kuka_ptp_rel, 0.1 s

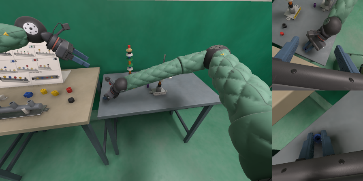R joints 94 30 -112 113 -129 33 48, 733 106 20, 37 60 -71, 85 -53 0, 17. L joints 105 60 -91 119 -62 54 -22, 688 147 316, 16 -69 -71, -97 -23 0, 80. Torso joints 513. Camera 146 -13 543, 76 -14 -64, -18 -98 0

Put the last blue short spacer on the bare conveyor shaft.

R: PTP_REL {A1 0.76, A2 0.55, A3 0.07, A4 0.53, A5 1.04, A6 0.06, A7 -0.59}
R: GRIP(6.7)
